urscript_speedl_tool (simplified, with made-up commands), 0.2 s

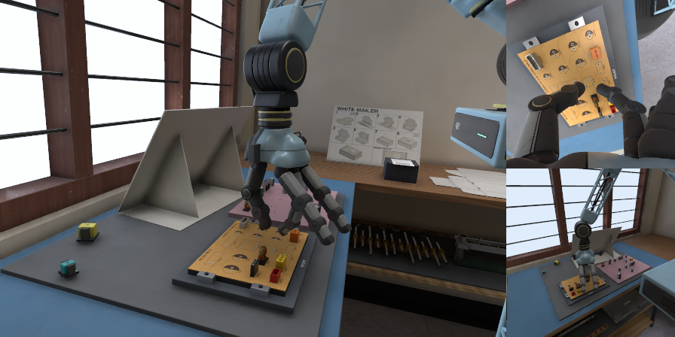R 54 240 591, 7 100 -3, 76 -7 -65, 20, tips 0 -22 176, 30 124 158, 0 21 178, -30 123 158. Base. Camera 330, 1 23 97, 100 -6 0

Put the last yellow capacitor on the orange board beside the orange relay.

speedl(in_tool([0.244, -0.108, -0.003, 0.09, -0.04, 1.60]), a=5)
rq_move(220)
set_thumb([0.000, 0.000, 0.000])
set_index([0.000, 0.000, 0.000])
set_middle([0.000, 0.000, 0.000])
set_ring([0.000, 0.000, 0.000])
set_base([0.000, 0.000, 0.00])
